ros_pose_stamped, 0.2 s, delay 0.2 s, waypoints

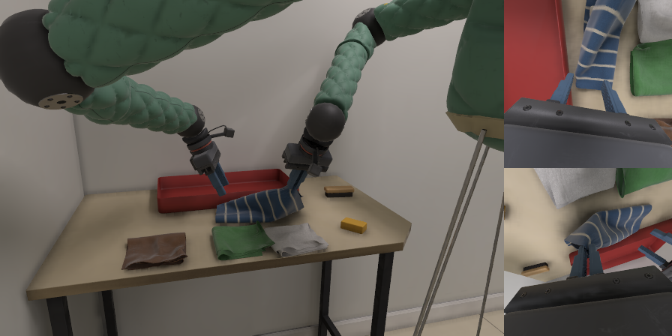R 551 37 116, 51 -9 -85, 42 89 16, 7. L 721 148 89, -20 -37 -91, -72 68 -12, 52. Base. Camera -55 697 417, 73 -62 -28, -65 -76 0
right_pose: {position: {x: 0.5510, y: 0.0374, z: 0.1165}, orientation: {x: 0.231, y: 0.935, z: 0.021, w: 0.269}}
right_gripper: {position: 0.0067}
left_pose: {position: {x: 0.7209, y: 0.1482, z: 0.0892}, orientation: {x: 0.374, y: -0.903, z: 0.135, w: 0.165}}
left_gripper: {position: 0.0524}
base: {forward: 0.0000, left: 0.0000, turn_left: 0.000}

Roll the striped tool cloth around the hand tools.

right_pose: {position: {x: 0.5510, y: 0.0377, z: 0.1166}, orientation: {x: 0.231, y: 0.935, z: 0.020, w: 0.269}}
right_gripper: {position: 0.0070}
left_pose: {position: {x: 0.7028, y: 0.1179, z: 0.0850}, orientation: {x: 0.297, y: -0.944, z: 0.099, w: 0.102}}
left_gripper: {position: 0.0494}
base: {forward: -0.0002, left: 0.0000, turn_left: 0.000}
